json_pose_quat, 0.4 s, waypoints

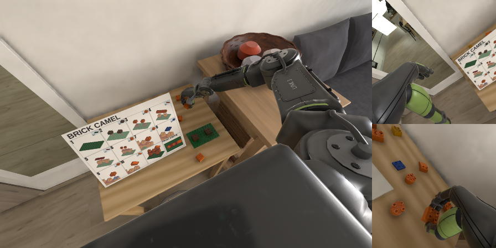R 569 -275 767, 0 0 -100, 93 38 0, 26, tips 15 26 124, 23 67 125, 6 67 125, -10 41 57, -22 41 52. L 267 333 1215, 0 0 -100, -100 0 0, 96, tips 15 12 123, 21 -106 124, 4 -106 125, -13 -107 122, -28 -104 102. Base. Head -26 58. Camera 84 -30 1424, 48 -23 -85, -44 -90 0
{"right": {"position": [0.569, -0.275, 0.767], "rotation": [0.001, -0.557, -0.830, 0.001], "gripper": 0.026, "thumb": [0.015, 0.026, 0.124], "index": [0.023, 0.067, 0.125], "middle": [0.006, 0.067, 0.125], "ring": [-0.010, 0.041, 0.057], "little": [-0.022, 0.041, 0.052]}, "left": {"position": [0.267, 0.333, 1.215], "rotation": [0.001, 0.707, -0.707, 0.000], "gripper": 0.096, "thumb": [0.015, 0.012, 0.123], "index": [0.021, -0.106, 0.124], "middle": [0.004, -0.106, 0.125], "ring": [-0.013, -0.107, 0.122], "little": [-0.028, -0.104, 0.102]}, "base": [0.000, 0.000, 0.000], "head": [-0.452, 1.009]}

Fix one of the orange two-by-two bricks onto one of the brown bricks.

{"right": {"position": [0.514, -0.247, 0.809], "rotation": [0.004, -0.610, -0.792, 0.002], "gripper": 0.011, "thumb": [0.017, 0.050, 0.117], "index": [0.022, 0.054, 0.122], "middle": [0.006, 0.055, 0.121], "ring": [-0.011, 0.042, 0.056], "little": [-0.021, 0.041, 0.052]}}
